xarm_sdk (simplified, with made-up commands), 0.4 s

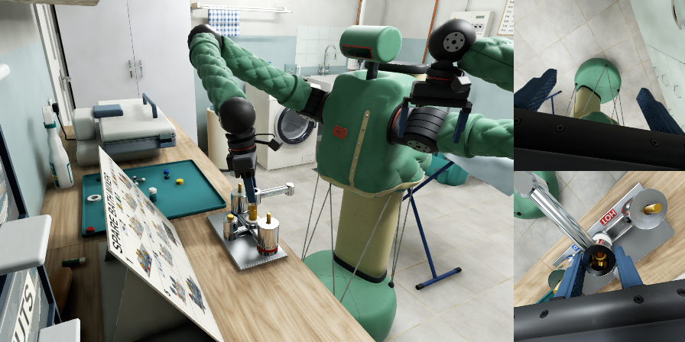R 723 76 988, -13 14 -98, 72 69 0, 39. L 416 362 1157, -1 0 -100, 50 -86 0, 110. Base. Camera 1227 622 1384, -63 -66 -41, -73 68 2
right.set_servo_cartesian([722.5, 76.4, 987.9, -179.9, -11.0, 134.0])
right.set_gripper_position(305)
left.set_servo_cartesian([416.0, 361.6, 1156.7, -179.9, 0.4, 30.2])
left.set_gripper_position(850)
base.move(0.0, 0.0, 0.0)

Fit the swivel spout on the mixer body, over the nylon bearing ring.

right.set_servo_cartesian([721.8, 76.9, 977.3, -179.8, -11.2, 133.9])
right.set_gripper_position(228)
left.set_servo_cartesian([416.0, 361.5, 1156.7, -179.8, 0.3, 30.2])
